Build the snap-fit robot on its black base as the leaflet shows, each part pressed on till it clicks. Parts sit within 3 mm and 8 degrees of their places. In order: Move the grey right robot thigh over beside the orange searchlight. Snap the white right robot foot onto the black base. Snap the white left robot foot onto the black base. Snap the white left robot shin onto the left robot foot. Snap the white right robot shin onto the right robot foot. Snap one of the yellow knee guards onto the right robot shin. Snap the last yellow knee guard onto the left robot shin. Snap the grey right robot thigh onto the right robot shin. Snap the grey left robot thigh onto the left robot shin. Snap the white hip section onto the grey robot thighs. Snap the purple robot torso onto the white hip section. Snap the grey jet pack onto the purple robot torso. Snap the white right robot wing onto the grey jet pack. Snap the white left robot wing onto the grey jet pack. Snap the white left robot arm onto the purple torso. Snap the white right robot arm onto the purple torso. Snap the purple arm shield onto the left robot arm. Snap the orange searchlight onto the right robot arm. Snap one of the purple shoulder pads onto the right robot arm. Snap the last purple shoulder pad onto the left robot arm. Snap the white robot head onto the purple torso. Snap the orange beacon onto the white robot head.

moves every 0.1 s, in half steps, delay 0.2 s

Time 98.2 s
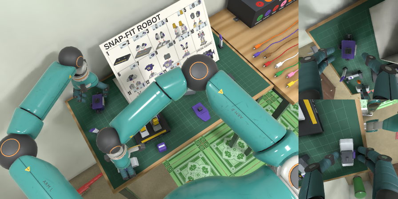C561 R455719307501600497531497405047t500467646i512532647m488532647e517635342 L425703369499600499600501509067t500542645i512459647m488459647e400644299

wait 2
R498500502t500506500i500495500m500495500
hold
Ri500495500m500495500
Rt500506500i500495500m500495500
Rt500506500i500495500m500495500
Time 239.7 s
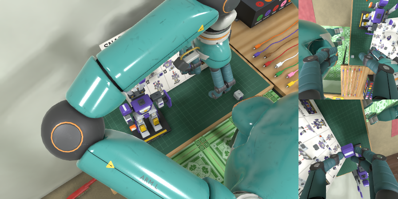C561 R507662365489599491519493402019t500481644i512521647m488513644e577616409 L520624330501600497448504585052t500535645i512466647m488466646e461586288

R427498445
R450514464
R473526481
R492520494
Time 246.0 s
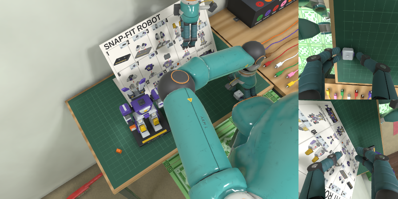C561 R512666397491599487514488402034t500474646i512525647m488525646e591620414 L562717370502600497448504585037t500528646i512474647m488474647e502635332

Lt500495500m500506500
Lt500495500i500506500m500506500
Lt500498499i500502499m500502499
Lt500494498i500504498m500505498
Lt500490496i500507497m500507497
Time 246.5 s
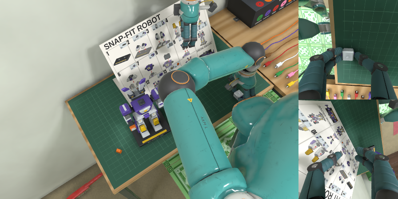C561 R512666397491599487514488402034t500474646i512525647m488525646e591620414 L562718370502600497448504585028t500524646i512479647m488479648e502635332

Lt500489496m500508497
L500496500i500507498
L500472500
L498444500t500490497m500508498
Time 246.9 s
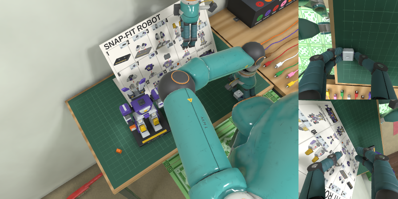C561 R512666397491599487514488402034t500474646i512525647m488525646e591620414 L562718370502600497448504585026t500523645i512479646m488480647e502635332

L494416496500512500500
L485400487500524500500
L460404468500534500500
L438416449500540500500
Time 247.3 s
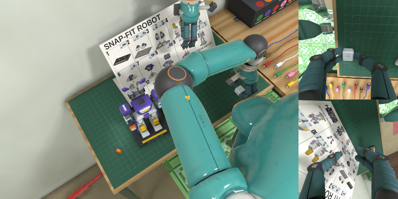C561 R512666397491599487514488402034t500474646i512525647m488525646e591620414 L562707369502600497451503587026t500523645i512479646m488479647e499629331

L423430437500544500500
L419438436500546500500
L417440436500548500500
L413440440498552500500
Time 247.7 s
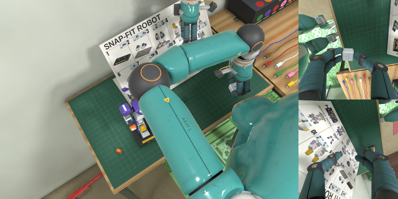C561 R512666397491599487514488402034t500474646i512525647m488525646e591620414 L549688360501600498477502597026t500523645i512479646m488479647e484617324

L410442448498552500500
L406442456498554502500
L404442464500554502500
L403440472500554500500
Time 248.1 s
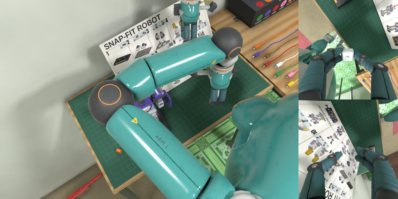C561 R512666397491599487514488402034t500474646i512525647m488525646e591620414 L530675347501600498515502599026t500523645i512479646m488479647e466610309

L399442483498552500500
L396442493498552502500
L396444501498550502500
L394446505500548502500
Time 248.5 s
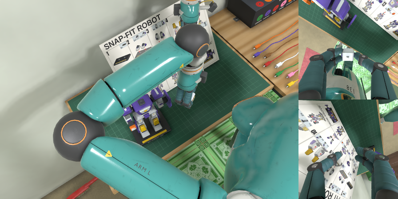C561 R512666397491599487514488402034t500474646i512525647m488525646e591620414 L509662341500600499552501585026t500523645i512479646m488480647e454606291

L390452507500546502500
L392468507500542502500
L426514503498536502500
L464558502498528502500
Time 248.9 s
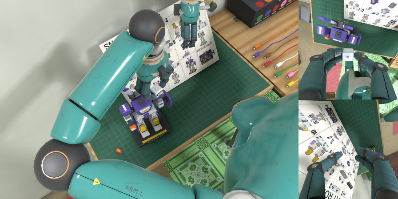C561 R512666397491599487514488402034t500474646i512525647m488525646e591620414 L486650342499600499579501562026t500523645i512479646m488480647e450605279

L490568502500518502500
L498552502e496518496
L500528500
hold
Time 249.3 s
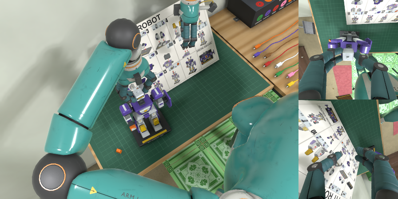C561 R512666397491599487514488402034t500474646i512525647m488525646e591620414 L475658343498600499590502544026t500523645i512479646m488480647e447611275

L502502500500500500500
hold
hold
hold
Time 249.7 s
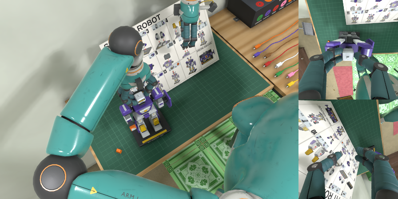C561 R512666397491599487514488402034t500474646i512525647m488525646e591620414 L475662343498600499590502543026t500523645i512479646m488480647e447611275

L500506502498502500500
L500514504498504498500
L500516502498502498500
L500514500
L500512500
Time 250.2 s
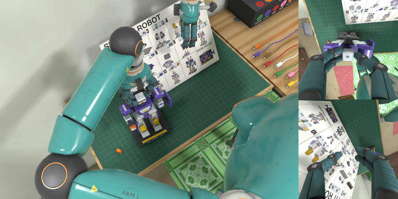C561 R512666397491599487514488402034t500474646i512525647m488525646e591620414 L475664344499600498591502542026t500523645i512479646m488480647e447612276

L500510500
L500506500
hold
hold
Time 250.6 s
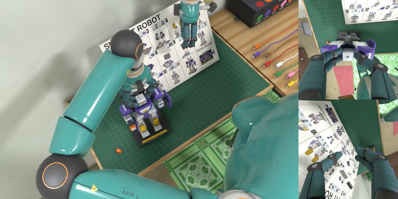C561 R512666397491599487514488402034t500474646i512525647m488525646e591620414 L475666344498600498591502542026t500523645i512479646m488480647e447614276

L500512500t500485495i500511497m500513496
L500518500t500479492i500516495m500518494
L500522498t500478491m500518493
L500526498i500516495
L500526498m500517494
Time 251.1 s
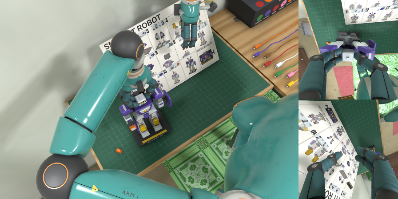C561 R512666397491599487514488402034t500474646i512525647m488525646e591620414 L475666344498600498591502542025t500522645i512480646m488480646e447614276

Li500517495
L500522498
hold
hold
L500510500t500489497i500508498m500509498
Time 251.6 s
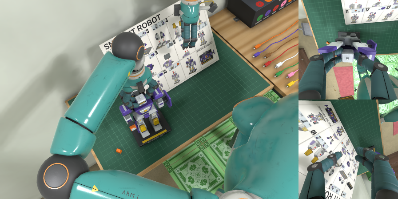C561 R512666397491599487514488402034t500474646i512525647m488525646e591620414 L475667344498600498591503542024t500521644i512480646m488480645e447614276

L500502500t500500499i500501500m500501500
L500502500t500502500i500499500m500499500
Lt500503500i500498500m500498500
Li500497500m500498500
L500496500i500498500
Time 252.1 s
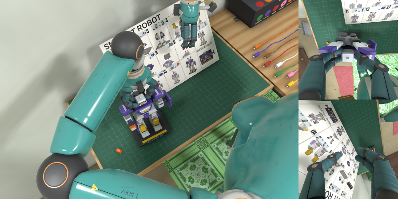C561 R512666397491599487514488402034t500474646i512525647m488525646e591620414 L475667344498600498591502542028t500524644i512478646m488478646e447614276

L500480500m500499500
L498464492500498500500
L484462465500486500500i500499500m500499500
L469472431500470500500t500501500i500498500m500498500
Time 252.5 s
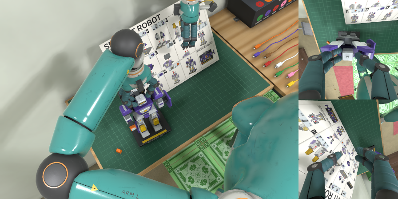C561 R512666397491599487514489402034t500474646i512525647m488525646e591620414 L475664344498600498591502542031t500525645i512476646m488477646e447614276

L452492410500456498500t500502500
L439510403500448498500
L436524405498442500500t500502501
L438534415498438500500m500499501
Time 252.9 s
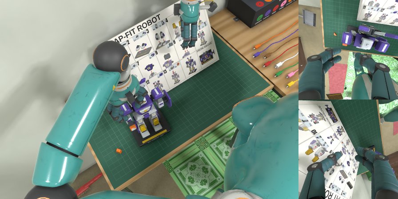C561 R512666397491599487514488402034t500474646i512525647m488525646e591620414 L467660329499600498578502563034t500526645i512475646m488475646e445610262

L443558437498436500500e509506428
L448584462498436500500e504516458
L462600494498438500500
L477608519498440500500
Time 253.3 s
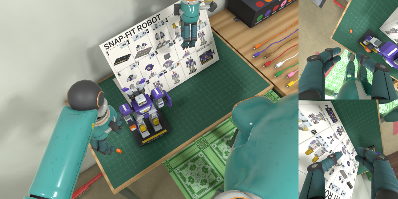C561 R512666397491599487514489402034t500474646i512525647m488525646e591620414 L454670312501600497540503591037t500528646i512474646m488474647e446611241

L486610535498442502500
L490610539498448502500
L492602534500460502500
L493592526500472502500
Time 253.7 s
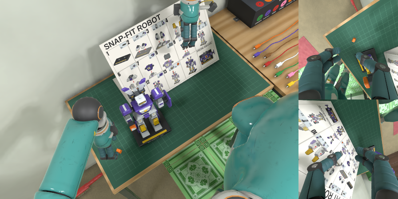C561 R512666397491599487514488402034t500474646i512525647m488525646e591620414 L449694317502600495497505600037t500528646i512474646m488474647e444620244

L497572514500486502500
L498552504
L500526500
L500508500
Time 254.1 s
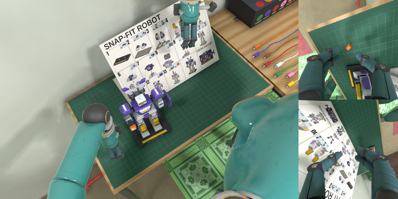C561 R512666397491599487514488402034t500474646i512525647m488525646e591620414 L448712321502600495479505598037t500528646i512474646m488474647e443631252

hold
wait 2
L502510500t500496500i500504500m500505500
L502520502t500495500m500506500e500504508
L502524502498500502500t500495500i500504501
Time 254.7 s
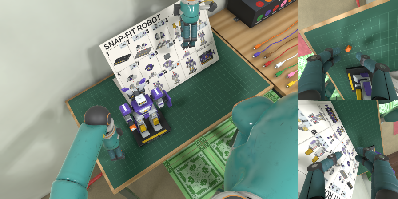C561 R512666397491599487514488402034t500474646i512525647m488525646e591620414 L448714321502600495480505598037t500528646i512474646m488474647e443633252

L500520500t500495500i500504501m500505500
L500516500500500500500t500497499i500501500m500503499
L500510500t500490497i500507498m500508498
Lt500496499i500504499m500504499
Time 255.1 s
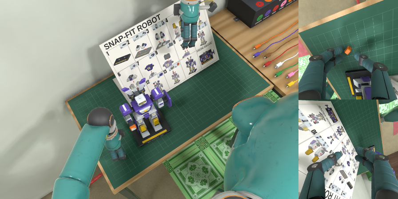C561 R512666397491599487514488402034t500474646i512525647m488525646e591620414 L449718321501600495480505598026t500522646i512478647m488479647e443634254

L500502500t500491497i500509498m500507498
Lt500504502i500499501m500497501
hold
hold
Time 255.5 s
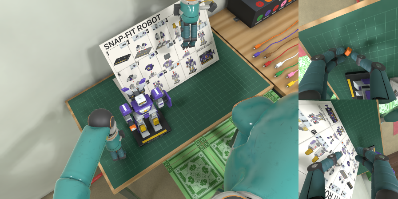C561 R512666397491599487514488402034t500474646i512525647m488525646e591620414 L449719321501600495480505598014t500516644i512484646m488485646e443635254

Lt500497501i500504501m500504501
Li500505500m500505500
Lt500495500i500506500
L500502498t500494500i500506500m500506500
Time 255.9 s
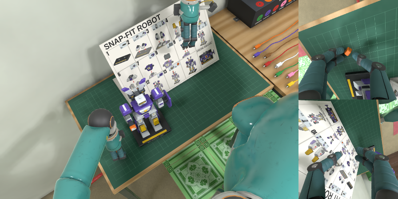C561 R512666397491599487514488402034t500474646i512525647m488525646e591620414 L449719321501600495480505598019t500518645i512482647m488483647e443635254

Lt500495500i500506500m500505500
Lt500495500i500506500m500505500
Lt500500499i500501499m500506500
Lt500498499i500503499m500501500
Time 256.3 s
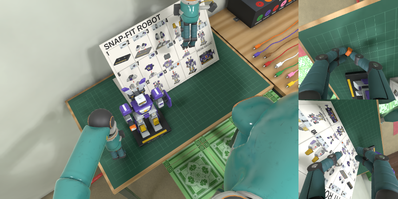C561 R512666397491599487514488402034t500474646i512525647m488525646e591620414 L449719321501600495480505598006t500512646i512489647m488489647e443635254

Lt500494497i500506497m500503498
Lt500490496i500509496m500504497
L500498500t500489496i500510496m500505497
L500474500
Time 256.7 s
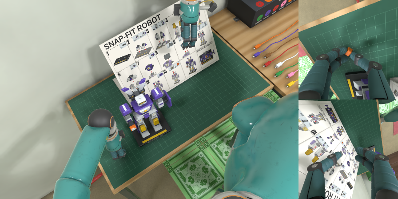C561 R512666397491599487514488402034t500474646i512525647m488525646e591620414 L449719321501600495480505598004t500512646i512489647m488493647e443635253

L500446502i500511496
L500416502500508500500t500493497
L500396500500516500500i500512495
L500384500500522500500
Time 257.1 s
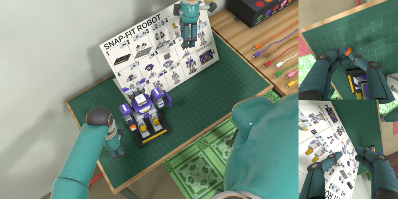C561 R512666397491599487514488402034t500474646i512525647m488525646e591620414 L449714321501600495480505598000t500509645i512489648m488497644e443632253

L502382500500526500500
L502382500500530500500
L502380502500534500500e506446498
L510382508500534498500e506448508
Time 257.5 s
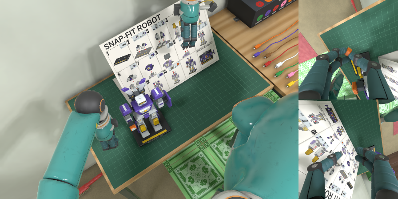C561 R512666397491599487514488402034t500474646i512525647m488525646e591620414 L449690321500600496495504600000t500509645i512489648m488497644e443621250

L519386515498534500500e507454520
L537398528498534500500
L558414543500534500500
L577448559500532500500
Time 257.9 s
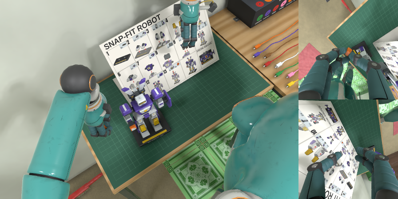C561 R512666397491599487514488402034t500474646i512525647m488525646e591620414 L451664323499600496520505598000t500509645i512489648m488497644e445610251

L585480568500528500500
L581500566498522500500
L569512555500516500500
L544526534500510498500
